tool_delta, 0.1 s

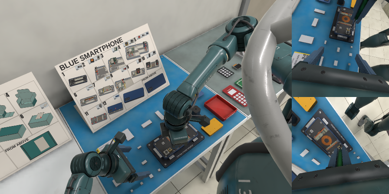R 54 642 356, 0 100 1, 17 1 -99, 12. L -75 659 301, 52 76 38, 59 0 -81, 100. Base. Camera 1525, -5 75 66, 100 7 0

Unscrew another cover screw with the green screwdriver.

R500499502500499555488 L500500500 B500500500
